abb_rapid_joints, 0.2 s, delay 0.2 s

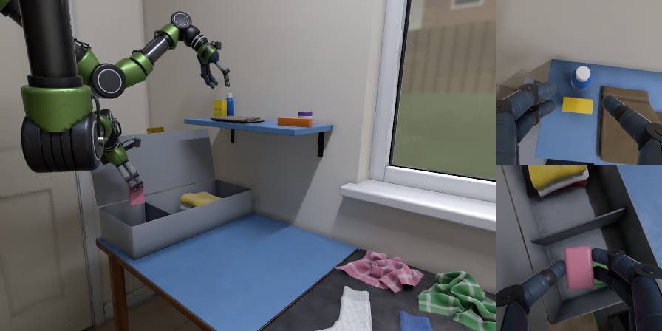R joints -58 -1 97 -11 -50 158, 397 140 188, 43 -11 -90, -27 -96 -1, 25, tips 0 -21 145, 12 21 147, -12 21 146. L joints -3 41 91 38 -95 98, 758 118 514, 54 0 -84, 0 -100 1, 53, tips 0 35 146, 12 -34 146, -12 -34 146. Torso joints 803. Base. Camera -89 -759 467, 74 64 -22, 66 -76 1
T_ROB_R: MoveAbsJ [-57.8,-1.3,97.5,-10.8,-49.8,157.6], vmax, fine, tool0;
T_ROB_R: g_MoveTo 24.5;
T_ROB_R: Set_thumb [0.0,-21.1,144.8];
T_ROB_R: Set_index [11.5,20.5,146.5];
T_ROB_R: Set_middle [-11.5,20.5,146.3];
T_ROB_L: MoveAbsJ [-3.4,40.6,91.0,38.3,-94.8,97.8], vmax, fine, tool0;
T_ROB_L: g_MoveTo 52.7;
T_ROB_L: Set_thumb [0.0,35.5,145.7];
T_ROB_L: Set_index [11.5,-34.3,146.3];
T_ROB_L: Set_middle [-11.5,-34.5,146.3];
Set_torso [803.0];
Set_base [0.0,0.0,0.0];

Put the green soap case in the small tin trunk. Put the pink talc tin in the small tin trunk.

T_ROB_R: MoveAbsJ [-58.1,-1.1,97.1,-10.7,-49.5,157.9], vmax, fine, tool0;
T_ROB_R: g_MoveTo 9.6;
T_ROB_R: Set_thumb [0.0,-7.0,139.8];
T_ROB_R: Set_index [11.5,6.8,141.7];
T_ROB_R: Set_middle [-11.5,7.7,142.3];
T_ROB_L: MoveAbsJ [-3.4,43.1,84.9,38.3,-92.6,96.0], vmax, fine, tool0;
T_ROB_L: g_MoveTo 52.8;
T_ROB_L: Set_thumb [0.0,35.4,145.9];
T_ROB_L: Set_index [11.5,-34.1,146.2];
T_ROB_L: Set_middle [-11.5,-35.0,146.3];
